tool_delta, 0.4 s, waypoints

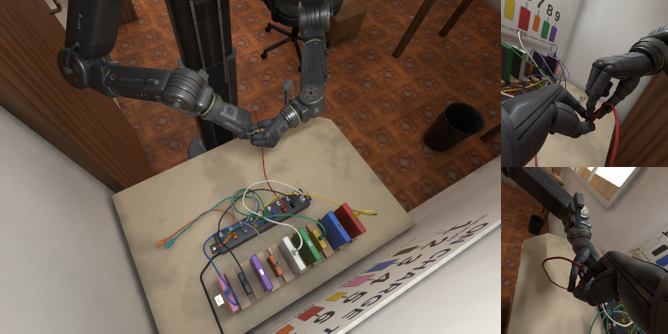R -16 604 393, 14 99 4, 97 -13 -18, 1, tips 13 30 105, 13 49 106, 5 38 52, -8 35 48, -18 35 43. L -9 624 391, -91 41 10, 16 12 98, 0, tips 13 -30 105, 13 -47 106, 5 -38 54, -9 -35 48, -18 -34 44. Base. Camera 759, 1 90 43, 100 -1 0

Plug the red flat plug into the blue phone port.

R500500500500500500499t503518493i504481492m500500500r500500500l500501499 L500500500500500500510t500508500i499488500m500501502r500500501l500500501 B500500500
